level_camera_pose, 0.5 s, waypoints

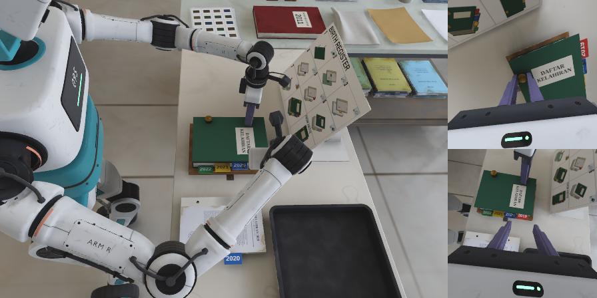R 144 695 454, -2 87 50, 100 0 4, 60. L 122 787 691, -1 100 0, -18 0 -98, 25. Base. Camera 1656, 4 81 58, 100 -5 0
R536674364498587550600500504060 L530697423499600500482500402025 B500500500

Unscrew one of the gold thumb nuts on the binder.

L531696423500600501576501435000
